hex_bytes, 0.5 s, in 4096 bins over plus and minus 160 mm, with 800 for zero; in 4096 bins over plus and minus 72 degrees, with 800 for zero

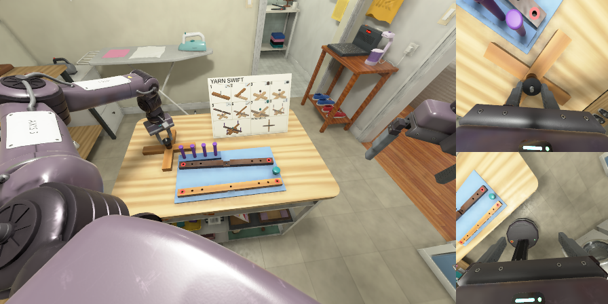R 356 266 184, 0 100 0, 88 0 -47, 110. L -298 560 534, 0 100 0, -80 0 -60, 38. Base. Head 28 51. Camera 641, 0 78 63, 100 0 0

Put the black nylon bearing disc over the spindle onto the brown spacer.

8008008008008008000007FF80188C800800800FF1800800800800800
